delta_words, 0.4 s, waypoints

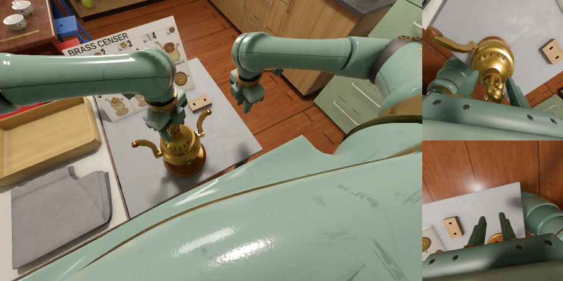R 110 468 359, 8 100 4, 47 0 -88, 28. L -109 433 247, 0 100 0, 49 0 87, 58. Base. Camera 656, 0 90 44, 100 0 0

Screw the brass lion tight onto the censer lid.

L right 0 ccw 16 close 40
